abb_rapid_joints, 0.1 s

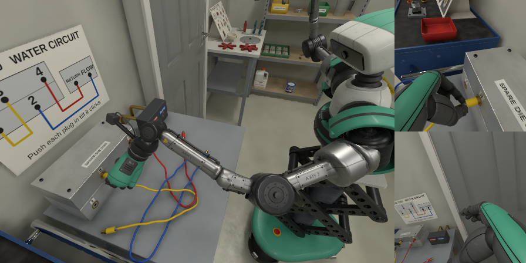R joints 96 65 -18 103 -82 84 -112, 443 -248 472, 24 82 -52, 97 -16 18, 96, tips 15 -12 123, 21 106 124, 4 106 125, -13 107 122, -28 104 102. L joints 79 47 -39 62 25 -84 109, 701 522 104, 61 -8 -79, 10 -98 17, 0, tips 15 -38 124, 16 -56 126, 6 -44 63, -10 -41 57, -22 -41 51. Torso joints 189. Base. Camera 326 718 603, 31 -66 -68, -91 -41 -1
T_ROB_R: MoveAbsJ [95.9,64.6,-17.6,102.9,-81.9,84.3,-112.1], vmax, fine, tool0;
T_ROB_R: g_MoveTo 96.0;
T_ROB_R: Set_thumb [15.0,-12.0,123.1];
T_ROB_R: Set_index [21.1,105.6,124.2];
T_ROB_R: Set_middle [4.0,106.2,125.3];
T_ROB_R: Set_ring [-12.5,106.7,121.6];
T_ROB_R: Set_little [-28.1,104.4,102.2];
T_ROB_L: MoveAbsJ [78.9,46.8,-39.3,62.3,25.4,-83.9,109.3], vmax, fine, tool0;
T_ROB_L: g_MoveTo 0.0;
T_ROB_L: Set_thumb [14.5,-38.2,124.0];
T_ROB_L: Set_index [16.0,-55.7,125.6];
T_ROB_L: Set_middle [6.5,-44.1,63.0];
T_ROB_L: Set_ring [-10.2,-41.3,56.6];
T_ROB_L: Set_little [-21.5,-41.2,51.1];
Set_torso [189.4];
Set_base [0.0,0.0,0.0];

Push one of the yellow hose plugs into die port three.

T_ROB_R: MoveAbsJ [95.9,64.2,-18.0,102.5,-82.2,84.2,-112.4], vmax, fine, tool0;
T_ROB_L: MoveAbsJ [80.3,44.8,-39.8,58.9,24.6,-82.2,108.7], vmax, fine, tool0;
T_ROB_L: Set_thumb [18.7,-65.3,111.5];
T_ROB_L: Set_index [21.9,-26.9,110.8];
T_ROB_L: Set_middle [6.4,-44.6,62.5];
T_ROB_L: Set_ring [-10.3,-42.4,56.2];
T_ROB_L: Set_little [-21.3,-41.6,50.6];
